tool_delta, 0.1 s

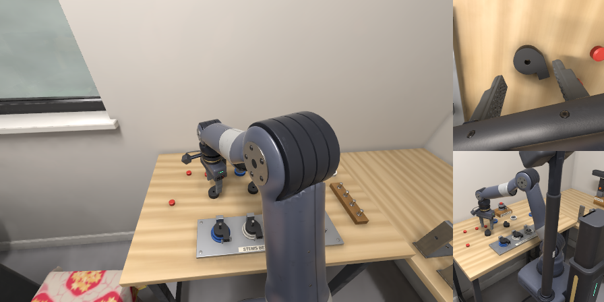R -46 521 467, 0 100 0, -51 0 86, 63. Base. Camera 584, 0 62 79, 100 0 0

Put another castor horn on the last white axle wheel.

R500502511500500493500
